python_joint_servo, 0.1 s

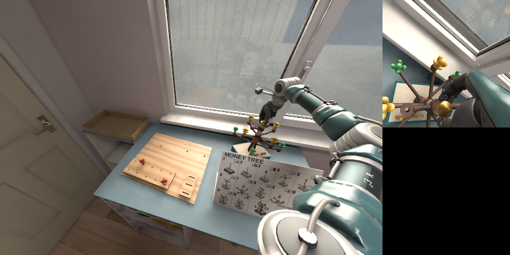R joints 63 89 -59 65 80 -77 22, 406 -671 1186, -24 23 -94, 67 -67 -33, 23, tips 11 28 124, 25 64 124, 8 68 125, -10 42 57, -22 41 52. Torso joints 888. Base. Head -30 40. Camera 124 -49 1619, 66 -38 -64, -50 -87 0
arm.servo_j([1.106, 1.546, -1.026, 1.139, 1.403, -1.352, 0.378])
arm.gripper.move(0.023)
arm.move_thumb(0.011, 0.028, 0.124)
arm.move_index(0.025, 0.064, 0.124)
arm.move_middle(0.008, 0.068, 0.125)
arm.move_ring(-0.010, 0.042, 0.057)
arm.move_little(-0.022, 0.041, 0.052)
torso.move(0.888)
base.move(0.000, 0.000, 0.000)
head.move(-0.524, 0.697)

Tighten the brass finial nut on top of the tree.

arm.servo_j([1.103, 1.525, -1.020, 1.141, 1.321, -1.411, 0.640])
arm.gripper.move(0.009)
arm.move_thumb(0.022, 0.067, 0.106)
arm.move_index(0.021, 0.050, 0.119)
arm.move_middle(0.005, 0.047, 0.116)
arm.move_ring(-0.010, 0.044, 0.056)
arm.move_little(-0.021, 0.041, 0.051)
